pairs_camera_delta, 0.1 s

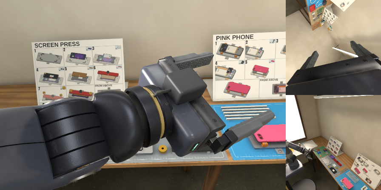R 124 -13 286, 88 -26 40, -45 -73 52, 110. Base. Camera 596, -4 -80 -60

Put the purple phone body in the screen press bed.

position x=+0 y=+1 z=-1 | base forward=+2 left=+0 turn_left=+0.0
